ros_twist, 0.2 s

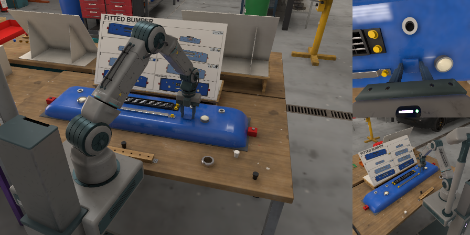R 595 -134 80, 0 0 -100, 16 -99 0, 43. Base. Camera -504 -559 890, 75 33 -57, 41 -91 0

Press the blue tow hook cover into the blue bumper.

twist: {linear: {x: 0.000, y: 0.000, z: 0.005}, angular: {x: 0.00, y: 0.00, z: 0.00}}
gripper: {position: 0.033}
cmd_vel: {linear: {x: 0.000, y: 0.000}, angular: {z: 0.00}}
